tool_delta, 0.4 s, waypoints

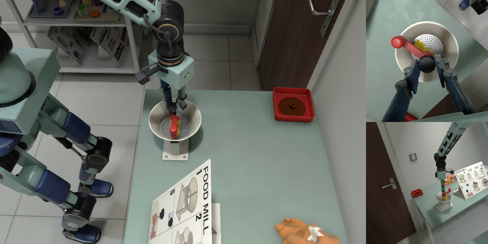R -38 703 553, 0 100 1, -78 0 63, 32. Camera 888, -2 82 58, 100 2 0

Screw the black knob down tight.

R500499499499500499514
